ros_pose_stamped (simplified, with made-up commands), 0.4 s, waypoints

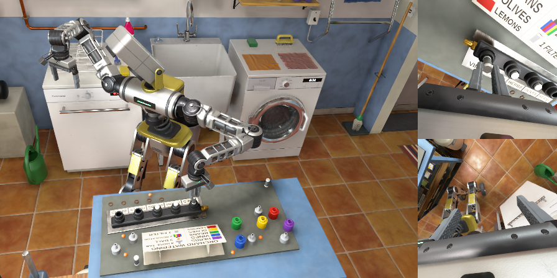R 251 -316 418, 0 0 -100, 0 -100 0, 110. L 326 386 133, 0 0 -100, 84 -55 0, 18. Base. Camera 1243 800 1316, -70 -29 -65, -44 90 8
right_pose: {position: {x: 0.2509, y: -0.3161, z: 0.4181}, orientation: {x: -1.000, y: 0.000, z: 0.000, w: 0.000}}
right_gripper: {position: 0.1100}
left_pose: {position: {x: 0.3263, y: 0.3862, z: 0.1333}, orientation: {x: -0.880, y: -0.475, z: -0.001, w: 0.002}}
left_gripper: {position: 0.0180}
base: {forward: 0.0000, left: 0.0000, turn_left: 0.000}

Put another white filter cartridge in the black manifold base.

right_pose: {position: {x: 0.2507, y: -0.3156, z: 0.4176}, orientation: {x: -1.000, y: 0.000, z: 0.000, w: 0.000}}
left_pose: {position: {x: 0.3263, y: 0.3862, z: 0.1073}, orientation: {x: -0.880, y: -0.475, z: 0.000, w: 0.002}}
left_gripper: {position: 0.0121}
